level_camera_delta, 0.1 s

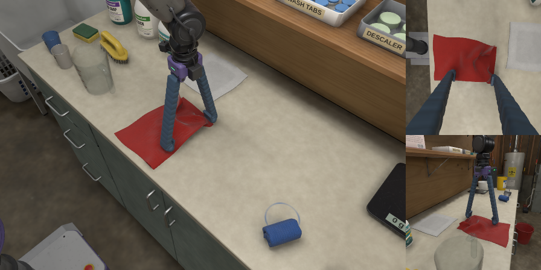R -50 862 673, 0 100 0, 76 0 65, 153. Camera 882, -1 80 60, 100 1 0

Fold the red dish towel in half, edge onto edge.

R502505501500500500500
